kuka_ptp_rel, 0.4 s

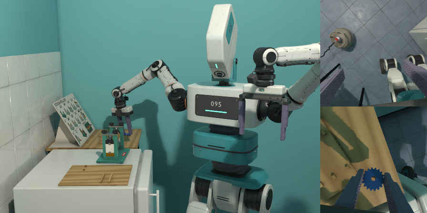R joints 52 137 -104 79 -58 67 106, -104 -700 63, -17 9 -98, -7 99 10, 43. L joints -12 137 35 111 -42 87 -140, 353 264 298, 0 0 -100, 0 -100 0, 128. Torso joints 354. Base. Camera 1494 613 607, -82 -55 -18, -55 83 -1

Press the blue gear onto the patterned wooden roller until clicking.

R: PTP_REL {A1 25.45, A2 -0.25, A3 -1.27, A4 -24.28, A5 17.22, A6 24.26, A7 -33.38}
R: GRIP(33.4)
L: PTP_REL {A1 -0.05, A2 -0.03, A3 -0.04, A4 -0.03, A5 -0.04, A6 -0.01, A7 -0.06}
